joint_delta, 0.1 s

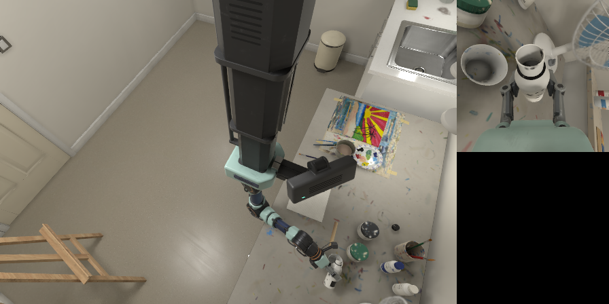R joints 21 -1 124 8 -63 112, 482 -151 111, 85 -19 -50, 32 -58 75, 47. Torso joints 150. Base. Camera 159 -400 1451, -28 40 -87, 89 46 -7

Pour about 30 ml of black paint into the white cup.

R500500500499500500494 B500500500
